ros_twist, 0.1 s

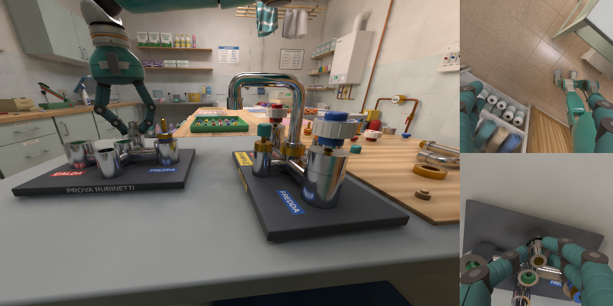R 585 -107 941, -2 -3 -100, -25 -97 4, 16, tips 0 -17 145, 12 15 146, -12 18 146. L 301 380 1116, 0 0 -100, 0 -100 0, 126, tips 0 75 145, 12 -74 147, -12 -74 147. Base. Head -38 20. Camera 176 -57 1008, 74 -58 -34, -62 -79 0

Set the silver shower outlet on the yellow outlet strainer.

right_twist: {linear: {x: 0.001, y: -0.010, z: -0.001}, angular: {x: -0.01, y: 0.05, z: -2.18}}
right_gripper: {position: 0.002}
right_thumb: {thumb_x: 0.000, thumb_y: 0.000, thumb_z: 0.000}
right_index: {index_x: 0.000, index_y: 0.000, index_z: 0.000}
right_middle: {middle_x: 0.000, middle_y: 0.000, middle_z: 0.000}
left_twist: {linear: {x: 0.000, y: 0.000, z: 0.000}, angular: {x: 0.00, y: 0.00, z: 0.00}}
left_gripper: {position: 0.126}
left_thumb: {thumb_x: 0.000, thumb_y: 0.000, thumb_z: 0.000}
left_index: {index_x: 0.000, index_y: 0.000, index_z: 0.000}
left_middle: {middle_x: 0.000, middle_y: 0.000, middle_z: 0.000}
cmd_vel: {linear: {x: 0.000, y: 0.000}, angular: {z: 0.00}}
head: {pan: 0.00, tilt: 0.00}
